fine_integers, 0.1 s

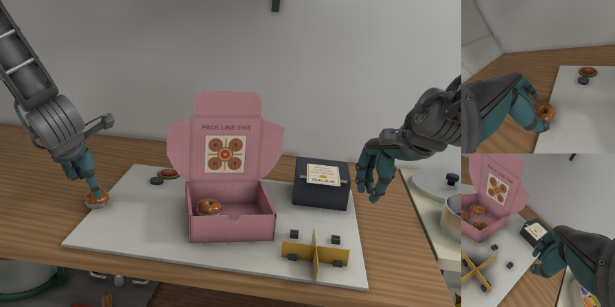R 108 -167 129, 8 9 -99, 90 42 11, 16, tips 15 31 124, 24 62 125, 6 62 125, -10 40 66. L 74 382 56, 22 -22 -95, -72 -70 0, 38, tips 15 -11 125, 15 -83 126, 6 -44 74, -10 -40 66. Base. Camera -695 -104 497, 90 23 -38, 27 -96 5
10828,-16696,12907,16682,26393,1870,1601,1489,3124,12437,2388,6228,12522,599,6223,12522,-1003,4020,6574,7447,38241,5613,27504,-11628,4484,3779,1476,-1061,12469,1469,-8313,12569,625,-4368,7417,-955,-4003,6567,0,0,0

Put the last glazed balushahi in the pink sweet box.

10822,-16679,12902,16683,26391,1873,1597,1485,3109,12439,2390,6275,12530,598,6260,12526,-1001,4020,6521,7456,38190,5534,27544,-11615,4436,3800,1475,-866,12469,1468,-8504,12569,627,-4340,7350,-955,-4003,6553,-2,-14,2
